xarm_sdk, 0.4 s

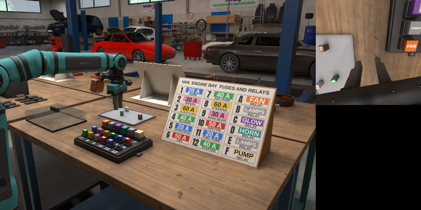R 638 -1 112, 0 -1 -100, -96 -27 1, 30. Base. Camera -164 -961 483, 72 63 -28, 65 -76 -1
arm.set_servo_cartesian([638.2, -1.4, 112.2, 179.6, -0.4, -74.4])
arm.set_gripper_position(231)
base.move(0.0, 0.0, 0.0)

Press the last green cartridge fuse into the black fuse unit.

arm.set_servo_cartesian([741.4, 96.8, 96.2, 180.0, -0.1, -67.7])
base.move(0.0, 0.1, 0.0)
